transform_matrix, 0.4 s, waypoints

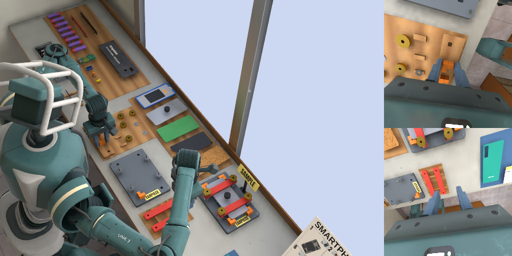R 353 -311 181, 1 -1 -100, -2 -100 1, 40. L 279 158 17, 1 0 -100, -100 0 -1, 31. Base. Camera -154 -991 1545, 39 51 -77, 84 -55 5
right matrix: 1.000 -0.016 0.005 0.353 -0.016 -1.000 -0.008 -0.311 0.006 0.008 -1.000 0.181; gripper: 0.040
left matrix: -0.001 -1.000 0.008 0.279 -1.000 0.001 0.001 0.158 -0.001 -0.008 -1.000 0.017; gripper: 0.031
base: 0.000 0.000 0.000

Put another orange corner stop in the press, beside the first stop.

left matrix: -0.001 -1.000 0.008 0.279 -1.000 0.001 0.002 0.158 -0.002 -0.008 -1.000 0.018; gripper: 0.019
